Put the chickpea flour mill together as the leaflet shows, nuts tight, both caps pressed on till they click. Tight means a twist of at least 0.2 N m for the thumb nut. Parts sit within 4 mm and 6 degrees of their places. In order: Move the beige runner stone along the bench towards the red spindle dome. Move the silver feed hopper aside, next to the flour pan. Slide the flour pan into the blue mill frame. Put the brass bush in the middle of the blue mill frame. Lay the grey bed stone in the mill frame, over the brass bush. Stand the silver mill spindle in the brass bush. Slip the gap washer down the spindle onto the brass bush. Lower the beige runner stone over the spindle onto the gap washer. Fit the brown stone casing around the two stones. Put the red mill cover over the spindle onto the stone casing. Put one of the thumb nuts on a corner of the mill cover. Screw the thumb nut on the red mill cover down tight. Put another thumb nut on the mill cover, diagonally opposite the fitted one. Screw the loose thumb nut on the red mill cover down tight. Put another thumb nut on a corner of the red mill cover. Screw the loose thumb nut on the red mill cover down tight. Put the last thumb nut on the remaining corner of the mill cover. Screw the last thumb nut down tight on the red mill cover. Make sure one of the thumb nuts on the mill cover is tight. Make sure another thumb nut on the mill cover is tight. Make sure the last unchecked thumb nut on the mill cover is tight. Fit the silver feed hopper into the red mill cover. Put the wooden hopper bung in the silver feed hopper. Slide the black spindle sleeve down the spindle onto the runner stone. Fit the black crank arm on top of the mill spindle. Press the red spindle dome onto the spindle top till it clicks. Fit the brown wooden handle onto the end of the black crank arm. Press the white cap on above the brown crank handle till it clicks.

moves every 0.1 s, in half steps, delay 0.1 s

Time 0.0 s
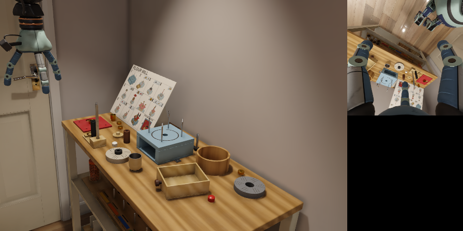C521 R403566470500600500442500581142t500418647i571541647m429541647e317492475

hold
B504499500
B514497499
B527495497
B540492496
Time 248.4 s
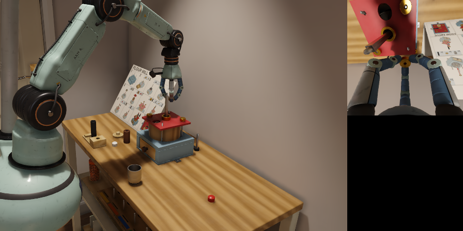C521 R503606571505600500502500600019t500483646i516509646m485509646e444512512

R499524502502498501500
R501508498
hold
hold
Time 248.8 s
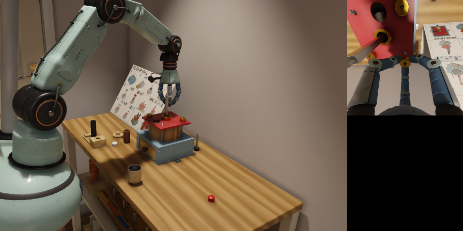C521 R501611572504600501499499600019t500483646i516509646m485509646e445513514

hold
R500502500
R500506500
R500508500
R500510500
R500510500
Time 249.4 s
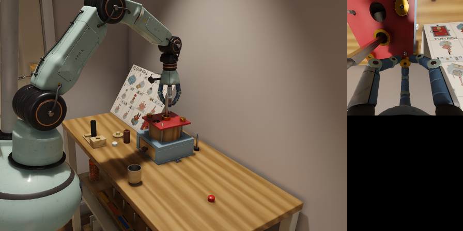C521 R501612572504600501499499600019t500483646i516509646m485509646e445514514

R500512500
R500512500
R500510500
R500510500
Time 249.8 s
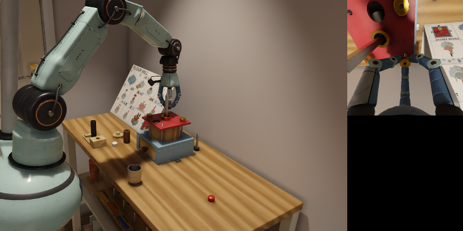C521 R501615572504600501499499600019t500483646i516509646m485509646e446514515

R500510500
R500512500
R500512500
R500512500
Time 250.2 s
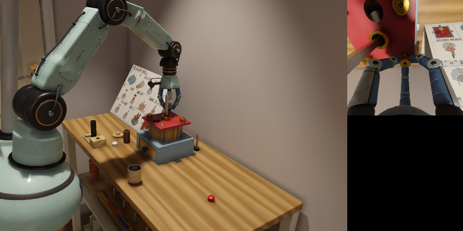C521 R501617572504600501499499600019t500483646i516509646m485509646e446515515

R500510500i485491492m515490492
R500510500
R500508500
R500506500
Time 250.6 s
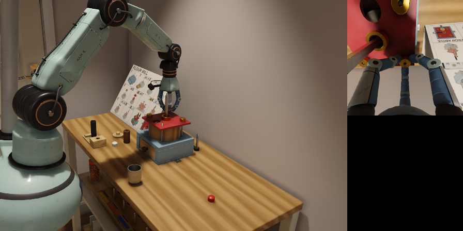C521 R501619572504600501499499600019t500483646i516509646m485508646e447516516

hold
hold
R500500500
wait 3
Rt500507497i491494495m509494495
Rt500501499i498499499m502499499
Rt500498500i501501500m499501500
Rt500496500i503502500m497502500
Rt500494500i505503500m494503500
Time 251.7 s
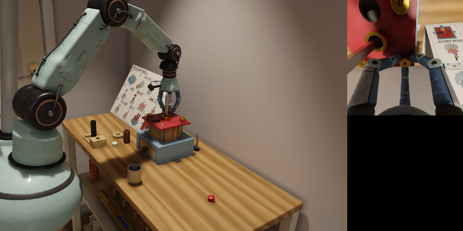C521 R501620572504600501499499600023t500481646i518510647m483509647e447516516

Ri505503500m494504500
Ri503502500m496502500
hold
R500500500499492502500
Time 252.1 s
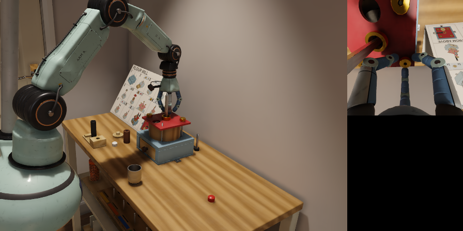C521 R501620572504600501499499600034t500475646i522513646m478513646e447516516

R500500500498470506500
R502500501498450509500
R503500500499442504500
R500500500500452500500t500508501i492495500m508496500
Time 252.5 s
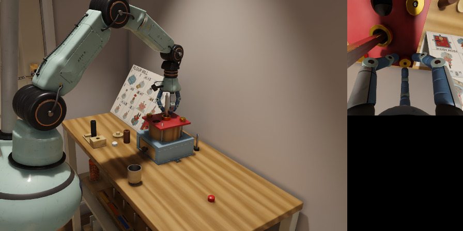C521 R501620572500600500479500598034t500475646i522513646m478512646e448517517

R498500499500474500500t500511501i490494500m510495500
Rt500501499i498499499m503499499
R500500500t500504498i494496497m507496497
R500500500500500500500t500508495i489493493m512493493
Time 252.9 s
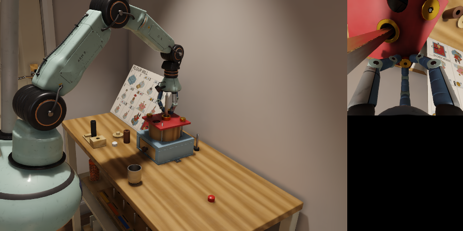C521 R501620572500600500458500591023t500481646i517510647m483510647e448517517

Rt500511496i486492493m514492493
Rm514493493
Rt500509496
hold
Ri487492493
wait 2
R500498500500550500500
R500498500500600500500
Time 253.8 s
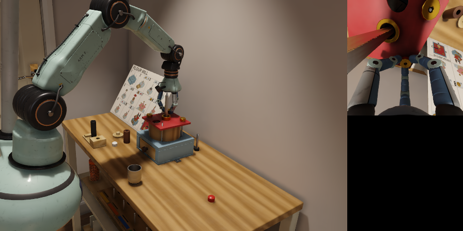C521 R502620572500600500461500592019t500483646i516509646m484509646e448517517

R499498502500618500500
R499498502500618500500t500510495i484492492m514492492
R500500500500618500500i484493492
R500500500502618501500
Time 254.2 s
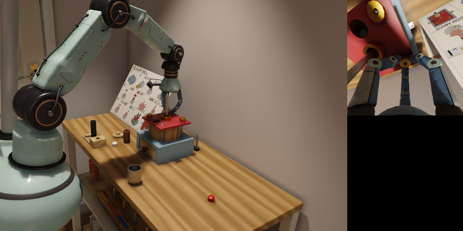C521 R501620572500600500546500589019t500483646i516508646m485509646e448517517

R500498500502620501500
R500498500500620500500
R500498500500620500500
R500498500500620500500
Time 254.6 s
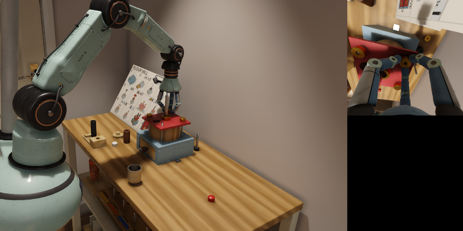C521 R501620572500600500598500520019t500483646i516509646m485509646e448517517

R500498500500620500500
R500498500500618500500
R500498500500620500500
R502498501500620500500
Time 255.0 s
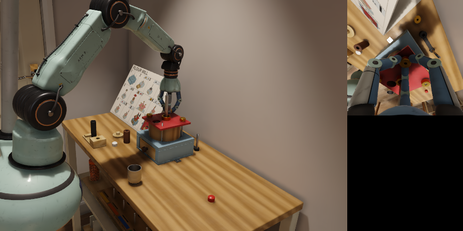C521 R501620572500600500583500445019t500483646i516509646m485509646e448517517

R500498500500618500500
R501498498500620500500t500508496i488495494m511494494
R501498498500620500500t500503499i496498499m504498499
R501498498500604500500t500499500i501500500m499501500
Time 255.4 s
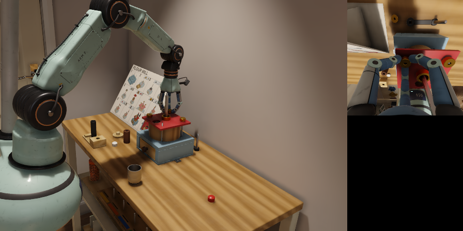C521 R501620572500600500497500400020t500482646i516509646m484509646e448517517

R500500500500520500500t500497500i503502500m498502500
R500500500500432500500t500497500i503502500m497502500
R500500500500390500500
R500500500500380500500t500498500
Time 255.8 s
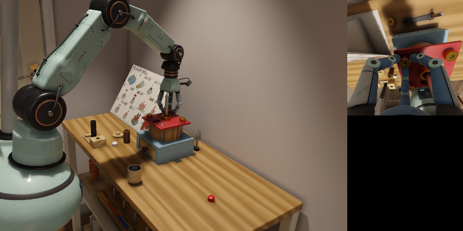C521 R501620572500600500502500400026t500479646i519510646m481511646e448517517

R500500500500380500500t500498500i502501500m499501500
R500500500500380500500t500498500m499501500
R500500500500380500500i501501500m499501500
R500500500500380500500m499501500
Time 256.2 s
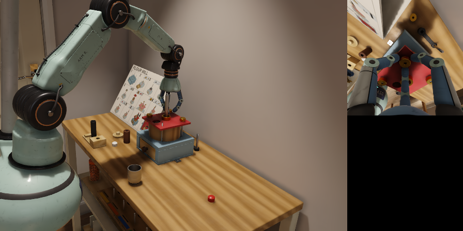C521 R501620572500600500572500431030t500477646i520511646m480512646e448517517

R500500500500380500500i501501500
R500500500501380498500t500499500m499500500
R500500500501380498500
R500500500500380500500
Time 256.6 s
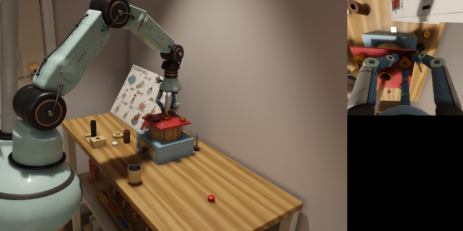C521 R501620572500600501597500524032t500476646i521512646m479512646e448517517

R500500500500380500500
R500500500500382500500t500505500i496498500m505497500
R500500500498380499500t500502500i499500500m502499500
R500500500498380499500t500504498i493496497m507496497
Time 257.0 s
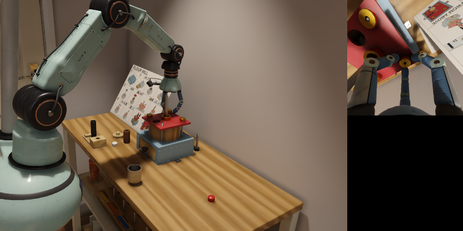C521 R501620572500600501542500591029t500478646i520512646m481511647e448517516

R500500500500382500500t500504500i496498500m504498500
R500500500500390500500t500503501i498499501
R500500500500432500500t500497501i502501501m499501501
R500500500500474500500t500502498i496497497m505497497
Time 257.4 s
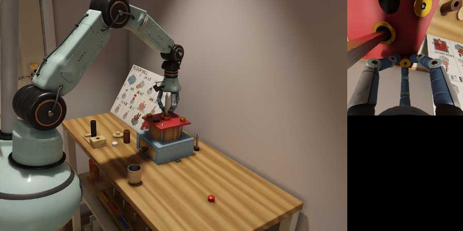C521 R501620572500600500462500593023t500480647i517511646m483509647e448517517

Rt500507496i490494494m511494494
Rt500510495i487492493m514492492
R498500499500508500500t500505498i492495496m510496495
R498500499500550500500
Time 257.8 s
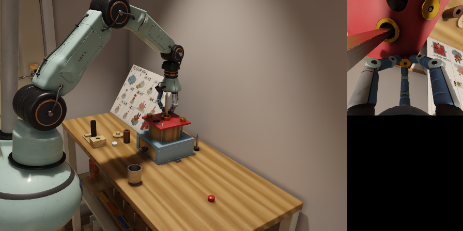C521 R502620572500600500458500591019t500482645i516509645m485508645e448517517

R498498499500594500500t500505498i491495496m510496495
R498498499500616500500t500507497i489495495m511494494
R498500499500620500500t500508497i488494494m513493493
R500500500500618500500t500508496i487493493
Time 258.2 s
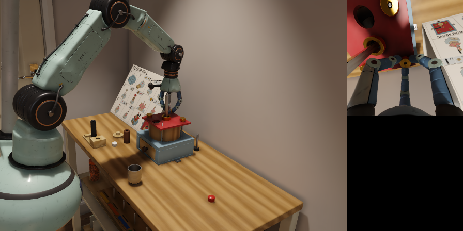C521 R502620572500600500526500597020t500482645i516509645m485508645e448517517

R500498500502620501500
R500498500502620501500
R500500500500618500500
R499498502500620500500
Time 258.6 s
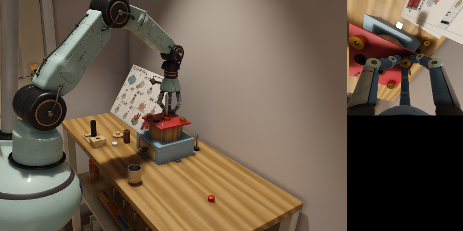C521 R501620572500600500591500541019t500482645i516509645m485508645e448517516

R499498502500620500500
R500500500500620500500
R500498500500620500500
R500498500502618501500
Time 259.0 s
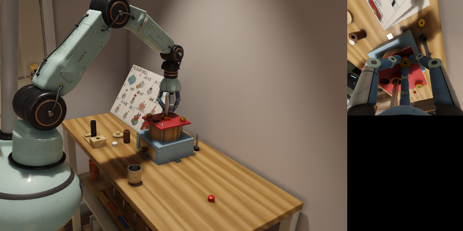C521 R501620572500600500589500454019t500482645i516509645m485508645e448517517

R502498501502620501500
R502498501500618500500
R502500501500620500500t500506498i490496496m510495495
R502500501500620500500t500502499i497499498m504498498
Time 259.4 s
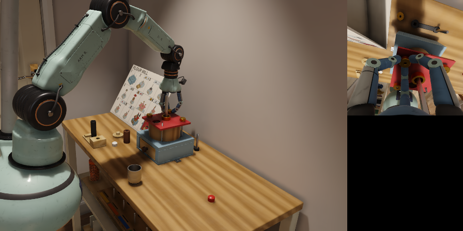C521 R501620572500600500520500402019t500482645i516509645m485508645e448517517

R500498500500602500500t500499500i501500500m499501500
R500500500500520500500t500498500i502501500m498501500
R501500498500432500500
R501500498498390499500
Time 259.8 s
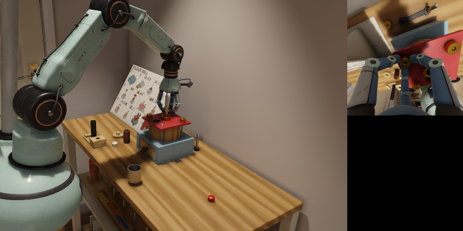C521 R501620572500600501473501404023t500480645i517510645m483509646e448517516

R500500500498380499500
R499500502500380500500m501500500
R500500500500380500500t500501500
R501500498500382500500
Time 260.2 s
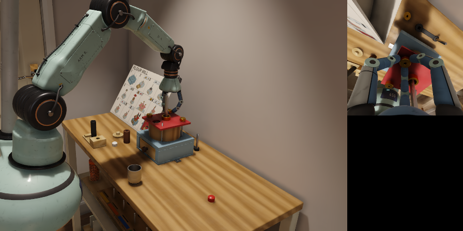C521 R501620572500600500555500417025t500479645i518510645m482509646e448517517

R500500500500380500500
R500500500500380500500
R500500500500380500500
R500500500500380500500
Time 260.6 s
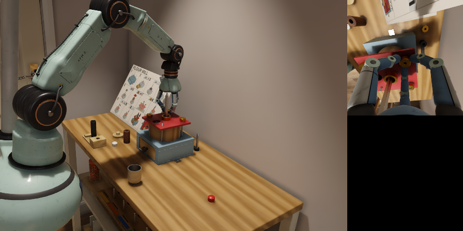C521 R501620572500600500600500502024t500480645i518510645m482509646e448517517

R500500500500382500500
R500500500500380500500
R500500500500380500500t500502502i498499502m499502501
R500500500500382500500i497498502
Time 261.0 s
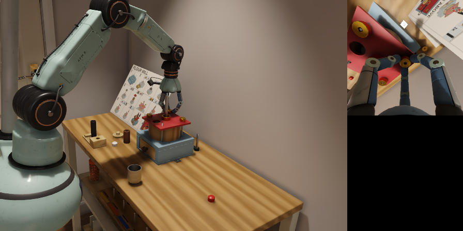C521 R501620572500600500561500579024t500480645i518511645m482509646e448517516

R500500500500380500500t500500501i503501501
R500500500500380500500t500503498i497498498m506497498
R500500500498388499500t500507496i490494494m512493494
R500500500498432499500t500514494i483490491m518489491
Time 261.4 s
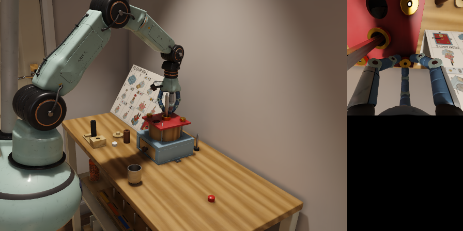C521 R501620572500600500477500597022t500482646i517510646m483509646e448517517

R500500500500474500500i485491492m517491491
Rt500510496i488493494m515493493
Rt500508497i491495496m512494495
R499500502500510500500
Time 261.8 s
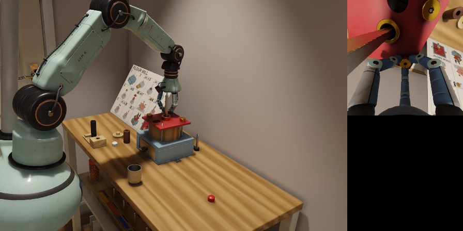C521 R501620572500600500457500590019t500483646i516509645m484509646e448517517

R500500500500550500500
R500500500500594500500
R500500500500616500500t500509496i488495495m512492494
R500500500500618500500t500510496i486495494m514491493
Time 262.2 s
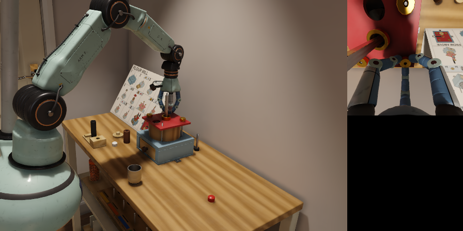C521 R501620572500600500504500600019t500483646i517508646m485509646e448517517

R500500500500618500500t500511495i485494493m515490492
R500500500500618500500t500512494i484493492m516490491
R502500501500622500500
R502500501502620501500i484494492m515489491
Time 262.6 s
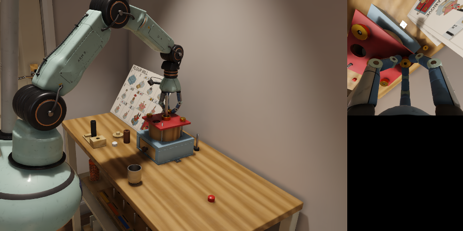C521 R501620572500600500580500560019t500483646i516508646m485509646e448517517

R500500500502620501500
R500500500500618500500
R500500500500620500500
R501500498500620500500
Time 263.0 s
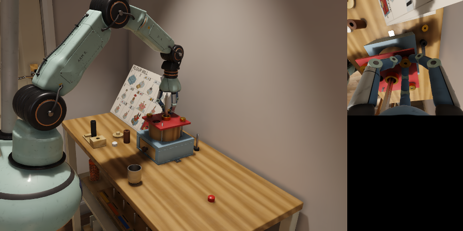C521 R501620572500600500599500486019t500483646i516508646m485509646e448517517

R501500498500620500500
R501500498500618500500
R501500498500618500500
R500500500500620500500t500509496i488496495m512492494
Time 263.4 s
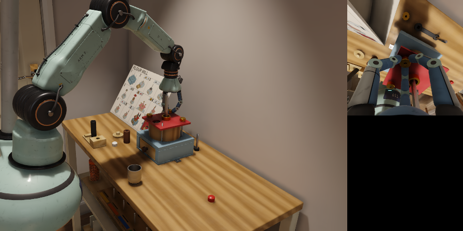C521 R501620572500600500541500409019t500483646i516508646m485508646e448517517

R500500500500620500500t500503498i496499498m504497498
R500500500500604500500t500499500i501501500m499501500
R500500500500520500500t500497500i503502500m497502500
R500500500500430500500t500495500i504503500m496502500
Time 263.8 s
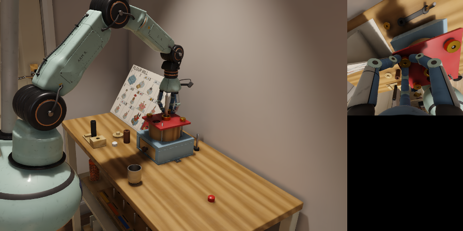C521 R501620572500600500468500405022t500481646i517508646m483510647e448517517

R498500499500390500500i503502500
R498500499500382500500m497502500
R500500500500380500500
R502500501500380500500t500499500i501501500
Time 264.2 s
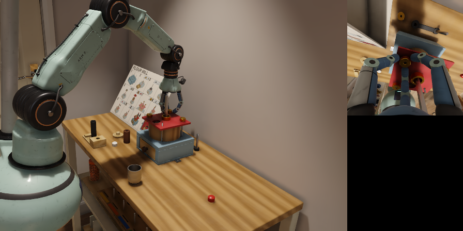C521 R501620572500600500535500406030t500477646i520511646m480511647e448517517

R500500500500380500500
R500500500500380500500
R500500500500382500500i500501501
R500500500500382500500
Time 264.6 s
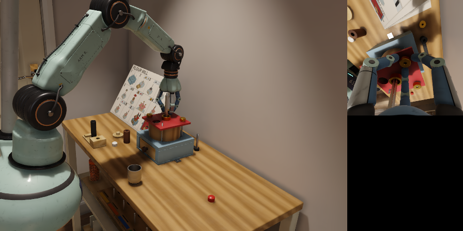C521 R501620572500600500595500469032t500476646i521512646m479512647e448517517

R500500500500382500500
R500500500500380500500
R500500500500382500500
R500500500500380500500t500505501i495497500m505497500
